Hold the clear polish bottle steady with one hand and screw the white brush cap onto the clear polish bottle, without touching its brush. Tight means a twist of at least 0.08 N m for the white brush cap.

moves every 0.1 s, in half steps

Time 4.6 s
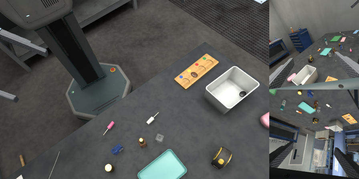C559 R425579312586543474528501596128e319613298 L546598393483522404404520522128e507630507

R496498501500500500460 L496498501500500500460
R504506499500498500460 L494500493500500500460
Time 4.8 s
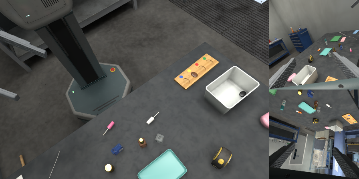C559 R425579312586543474528501596104e319613298 L546598393483522404404520522101e507630507

R514516497498496502460 L488506482502500500460
R537538493499490506460 L479520462504502501467
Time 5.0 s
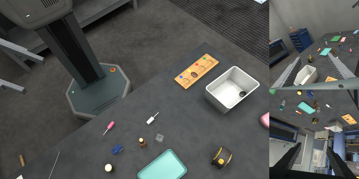C559 R427581311586544475527501596065e320614298 L545599391483523404404520522067e507630507

R561560488498482511461 L467534436506502501500
R581584486497474515500 L458548415509504502500
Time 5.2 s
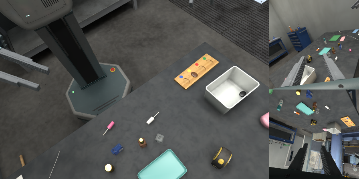C559 R432586310586546479522502598040e321616299 L543602386482524405405519523054e508630506

R593598485496466517500 L451558402511504502500
R597606486495462522500 L448562397513506503500
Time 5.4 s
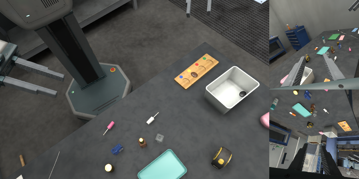C559 R440594309585551487513504599040e324619301 L540606378480527406405517525054e510629504

R598610488495458524500 L445564396513506503500
R596612488493456524500 L446566397515506505500
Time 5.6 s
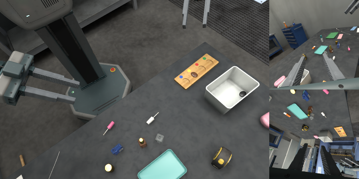C559 R448602308582556496501506600040e328620301 L536612370478530407405515527054e513628501

R592612489493454524500 L446568397515506505500e534498433
R588612490493454524500 L446570399515506505500
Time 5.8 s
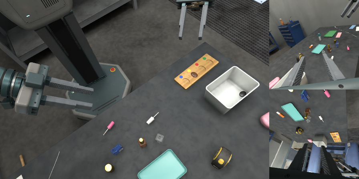C559 R455611307578562505488508599040e333621301 L532617362476534409405513529054e515628496

R586612491494454526500 L448572399515506505500
R585614493494456526500 L448574399515506505500
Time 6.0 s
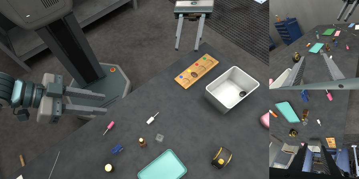C559 R462620306573567513475508597040e339620302 L528623354474537411406510532054e517629490

R581616496494456526500 L448576399515506503500
R577618497494456526500 L449578401515508503500
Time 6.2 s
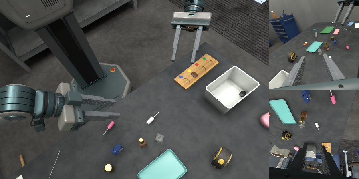C559 R469630306566573521463507593040e347619302 L524629346472541413406508534054e519630483

R574620500494454526500 L449582403515508503500
R568624503493456524500 L450584407515506505500
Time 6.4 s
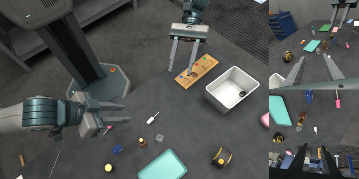C559 R475639306557577528452505587040e356617303 L521636338470544415407505536054e519633475

R565628506493456524500 L451588411515506505500
R556626510494464520500 L455588418513506503500
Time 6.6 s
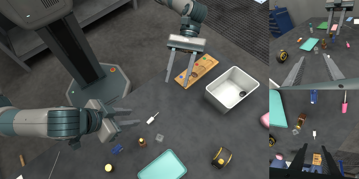C559 R480650306549581533441502581040e365616305 L517643331468547418407502538054e518636467

R546618512494470518500e607494547 L461584427511504502500
R534598513494480512500 L469570444
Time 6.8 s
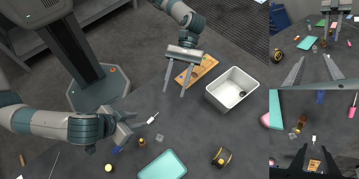C559 R484659307542583536435500576040e374615309 L515650325466549420408500539054e516639461

R521572512 L477552460
R510544508 L486532476502500500500
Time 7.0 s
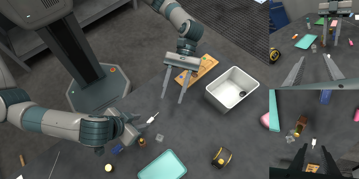C559 R486665308539584536432500574040e379615312 L513654322466549420408500539054e514641457

hold
hold
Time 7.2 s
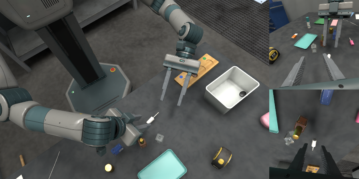C559 R486667308539585536432500574040e379616313 L513655321466550420408500539054e514642455

R498502502500500500500 L496500499
hold
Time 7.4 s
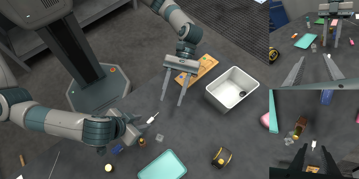C559 R486667308539585536432500574040e380616313 L513655321466550420408500539054e514642455

hold
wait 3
R496494501 L496496501
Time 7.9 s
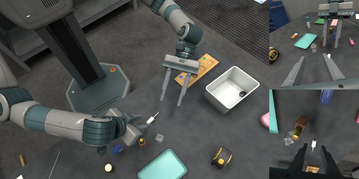C559 R486667308539585536432500574040e380616313 L512655321466550420408500539054e514642455

L497494503
hold
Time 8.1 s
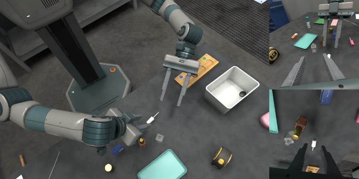C559 R486667308539585536432500574040e380616313 L512655321466550420408500539054e514642455

R496496501 L497496503
hold
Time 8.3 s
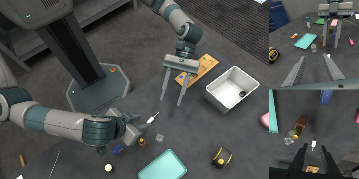C559 R486667308539585536432500574040e380616313 L512655321466550420408500539054e514642455

hold
R501506504
R504516509
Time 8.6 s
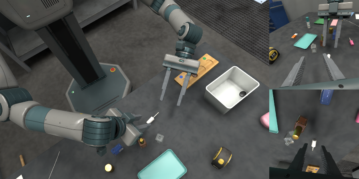C559 R486667308539585536432500574040e380616313 L512655321466550420408500539054e514642456

R512530516
R517540519
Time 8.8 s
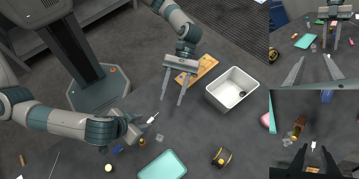C559 R487670309539585536432500573040e380617314 L512655321466550420408500539054e514642456

R519544520
R517542519
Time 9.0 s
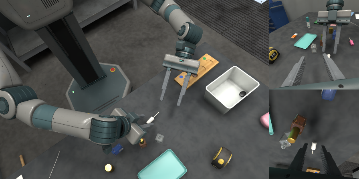C559 R489673311539585536432500573040e382618315 L512655322466550420408500539054e514642456

R512532518
R509522510
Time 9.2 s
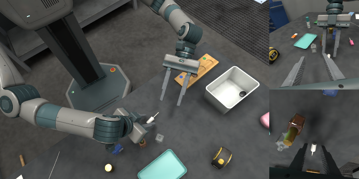C559 R490676312539585536432500573040e383619317 L512655322466550420408500539054e514642456

R504512507
hold
